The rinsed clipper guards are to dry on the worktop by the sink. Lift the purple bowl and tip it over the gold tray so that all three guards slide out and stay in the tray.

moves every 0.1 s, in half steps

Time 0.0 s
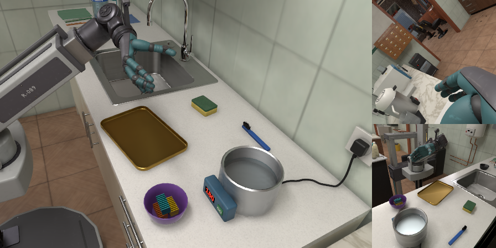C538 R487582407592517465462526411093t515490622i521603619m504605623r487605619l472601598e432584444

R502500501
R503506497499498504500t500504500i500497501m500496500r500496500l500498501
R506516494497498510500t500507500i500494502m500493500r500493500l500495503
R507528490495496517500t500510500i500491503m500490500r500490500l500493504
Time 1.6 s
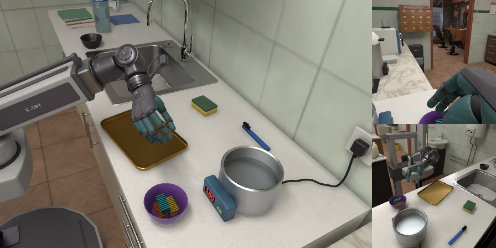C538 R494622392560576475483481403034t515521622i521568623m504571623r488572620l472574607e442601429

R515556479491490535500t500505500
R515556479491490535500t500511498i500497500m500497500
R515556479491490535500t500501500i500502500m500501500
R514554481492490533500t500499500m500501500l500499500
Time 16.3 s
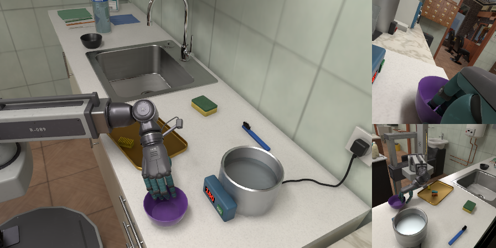C538 R497660377530592476506473404016t515532622i521563623m503562623r488562620l473571607e451627416

R503478505t500491500i500509500m500510500r500508499l500509499
R504468508t500489500i500512500m501511500r500509500l500511498
R505456510t500489500i500511499m501511500r500512500l500510498
R505448512t500488500i500511500m500511500r500513500l500509498
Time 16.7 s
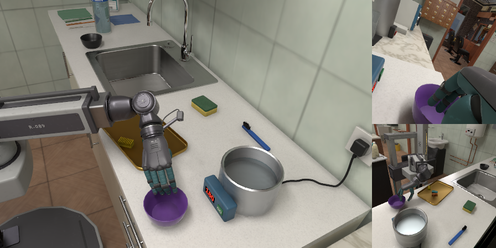C538 R497653379530592476506473404039t515521622i521575623m504574623r487573619l473583606e452621417

R505442516t500488500i500510500m500511500r500513500l500508497
R508438521t500488500i500511500m500511500r500512500l500508497
R509436526t500488500i500511499m500511500r500511500l500508497
R510438528t500488500i500511498m500512500r500510500l500508497
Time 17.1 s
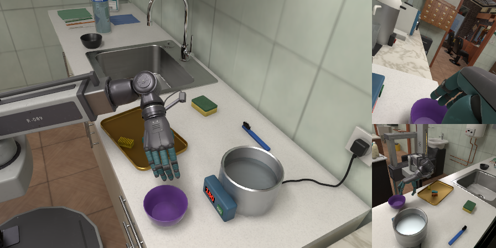C538 R498639383530592476506473404067t515506622i521589623m504588623r487589620l473593603e454610421

R511448526t500488500i500510498m500512500r500508500l499507496
R509462524t500489500i500510497m500511500r500510500l499506497
R506480514t500491500i500509497m500509500r500508501
R505492506m500506500
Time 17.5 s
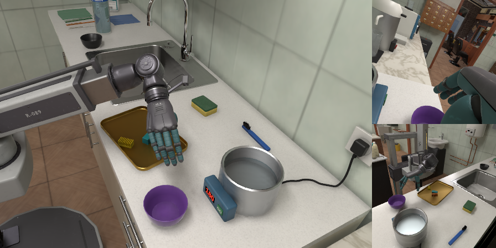C538 R500631388530592476506473404093t515492622i522601620m504602623r487601620l472601599e456602425

Rr500502500
Rr500503499
hold
hold
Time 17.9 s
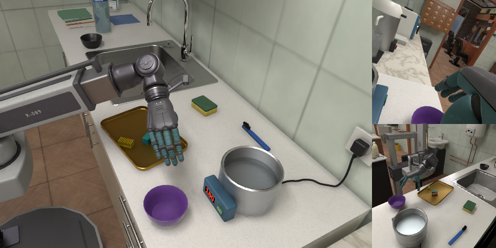C538 R500630388530592476506473404093t515490622i522604619m504605623r487605620l472601599e456602425

hold
hold
hold
hold
